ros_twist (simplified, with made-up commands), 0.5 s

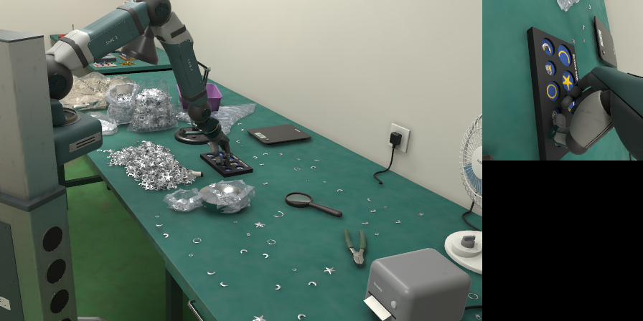R 581 -228 16, -8 -33 -94, 99 6 -11, 4, tips 18 33 107, 18 61 108, 6 43 74. Base. Camera -850 -986 715, 83 40 -39, 45 -89 5

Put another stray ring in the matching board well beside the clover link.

twist: {linear: {x: -0.085, y: -0.077, z: 0.060}, angular: {x: 0.06, y: -0.04, z: -0.31}}
gripper: {position: 0.004}
thumb: {thumb_x: 0.000, thumb_y: 0.000, thumb_z: 0.000}
index: {index_x: 0.000, index_y: 0.000, index_z: 0.000}
middle: {middle_x: 0.000, middle_y: 0.000, middle_z: 0.000}
cmd_vel: {linear: {x: 0.000, y: 0.000}, angular: {z: 0.000}}
